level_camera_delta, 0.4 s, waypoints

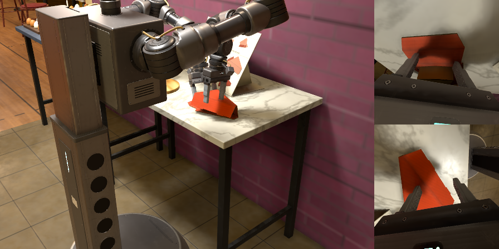R 95 618 1417, -10 99 -8, -75 -13 -65, 73. L 70 680 1546, 15 91 -40, 94 0 35, 79. Base. Camera 1497, -1 46 89, 100 2 0

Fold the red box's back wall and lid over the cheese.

R503507501500500500501 L501508500500500501501 B500500500
